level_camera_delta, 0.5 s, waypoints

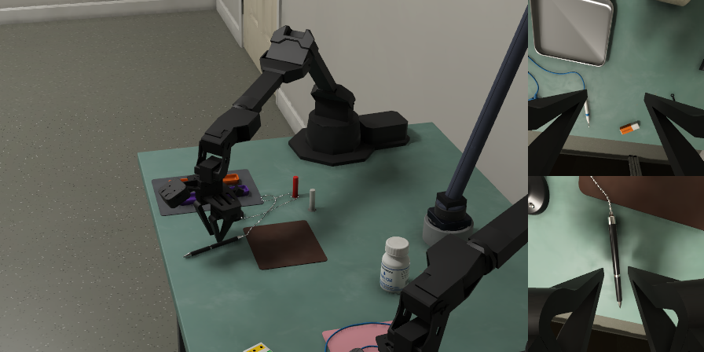R -96 948 1501, -3 100 1, 53 3 -85, 28. L 197 832 846, 2 100 0, 34 -1 -94, 66. Camera 1782, 0 48 88, 100 0 0

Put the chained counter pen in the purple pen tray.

R500520499499498500500 L500500500
